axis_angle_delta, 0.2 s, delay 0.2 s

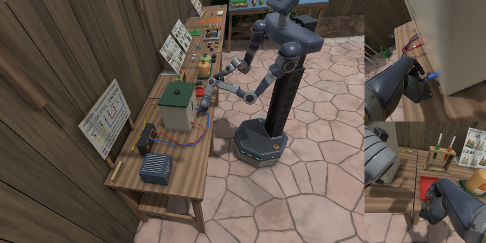R 450 -72 922, 29 32 -90, 78 -62 3, 6, tips 17 32 106, 18 62 107, 6 44 74, -10 40 66, -21 39 60. L 630 96 846, 31 -13 -94, -39 -92 0, 15, tips 17 -26 106, 17 -68 107, 7 -43 74, -10 -40 66, -21 -39 60. Base. Camera 778 1213 1868, 1 -71 -71, -98 13 -14

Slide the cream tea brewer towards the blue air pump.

right position: 3.5 -2.9 5.5; rotation: -0.46 -0.48 0.75 10.6; gripper: 0.6; thumb: 0.0 0.0 0.0; index: 0.0 0.0 0.0; middle: 0.0 0.0 0.0; ring: 0.0 0.0 0.0; little: 0.0 0.0 0.0
left position: -1.5 0.5 2.4; rotation: 0.40 0.25 -0.88 1.1; gripper: 1.4; thumb: 0.0 0.0 0.0; index: -0.1 0.0 0.0; middle: -0.1 0.0 0.0; ring: 0.0 0.0 0.0; little: 0.0 0.0 0.0
base: 0.0 0.0 0.0
